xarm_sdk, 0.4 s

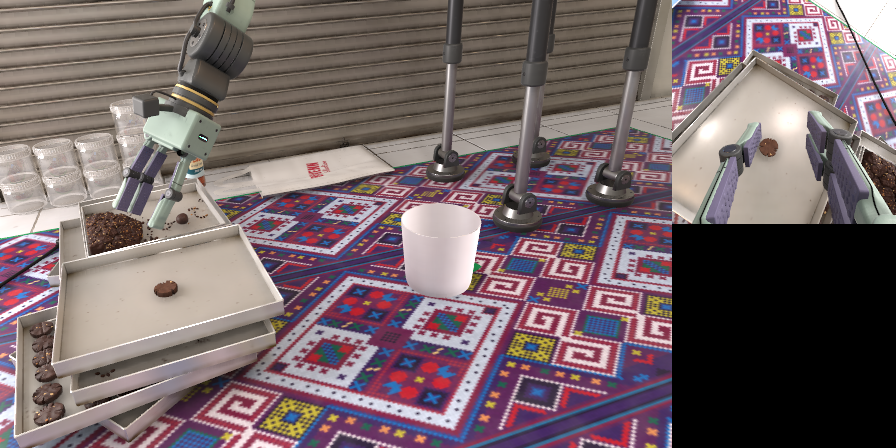R 812 245 219, 57 23 -79, 57 -81 17, 48. Camera 761 952 506, -27 -85 -45, -94 33 -5
arm.set_servo_cartesian([812.3, 245.1, 219.2, 167.5, -36.1, 42.5])
arm.set_gripper_position(343)

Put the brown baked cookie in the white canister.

arm.set_servo_cartesian([811.9, 245.1, 172.5, 167.5, -36.1, 42.5])
